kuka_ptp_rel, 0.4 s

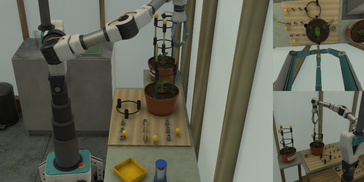R joints 110 10 -89 57 104 -104 0, 690 -44 1245, 1 0 -100, 65 76 0, 6, tips 0 -8 198, 8 5 198, -9 5 198. Torso joints 423. Base. Camera 254 -1845 2074, 10 85 -52, 99 -11 0

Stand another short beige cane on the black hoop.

PTP_REL {A1 -1.19, A2 1.83, A3 0.29, A4 3.10, A5 -0.10, A6 1.64, A7 1.25}
GRIP(11.5)
SET_index({index_x -1.0, index_y -1.0, index_z -1.0})
SET_middle({middle_x 1.6, middle_y -1.3, middle_z -1.5})
